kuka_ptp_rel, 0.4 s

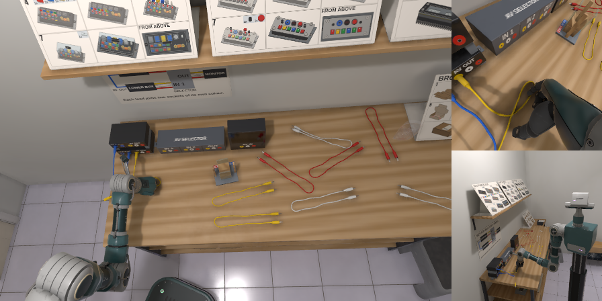R joints 5 -2 71 109 -13 -94 75, 218 -524 34, 48 8 -87, -71 -56 -44, 54, tips 15 0 125, 16 94 125, 6 43 75, -10 40 66, -21 39 60. Torso joints 855. Base. Camera -384 -316 1276, 24 -35 -91, -92 -37 -10

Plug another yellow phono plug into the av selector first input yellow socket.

PTP_REL {A1 -3.30, A2 -3.86, A3 3.20, A4 4.74, A5 2.82, A6 0.41, A7 -1.97}
GRIP(54.4)
